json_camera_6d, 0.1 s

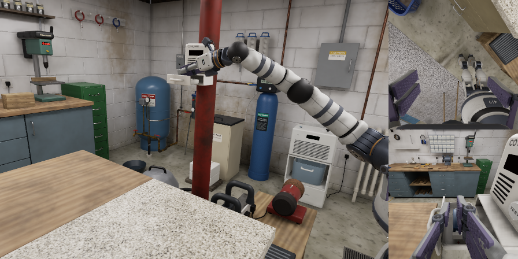R -40 -223 931, -79 12 60, 57 -19 80, 13. L 334 134 342, 8 95 30, -18 -28 94, 120. Camera 432, 4 -96 -27
{"right": {"position": [-0.040, -0.223, 0.931], "rotation": [-0.216, -0.973, -0.083, 0.569, -0.195, 0.799], "gripper": 0.013}, "left": {"position": [0.334, 0.134, 0.342], "rotation": [-0.980, 0.126, -0.153, -0.183, -0.279, 0.943], "gripper": 0.120}}

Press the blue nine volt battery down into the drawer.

{"right": {"position": [-0.041, -0.218, 0.932], "rotation": [-0.225, -0.971, -0.075, 0.570, -0.194, 0.798], "gripper": 0.013}, "left": {"position": [0.334, 0.134, 0.342], "rotation": [-0.980, 0.126, -0.153, -0.183, -0.278, 0.943], "gripper": 0.120}}
